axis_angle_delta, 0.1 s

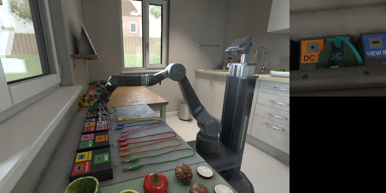R 792 -185 814, 68 0 -73, 0 -100 0, 21. Base. Camera 712 714 1103, -27 -93 -25, -96 28 -2

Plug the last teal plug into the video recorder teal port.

position: -1.5 0.0 1.7
base: 0.0 0.0 0.0
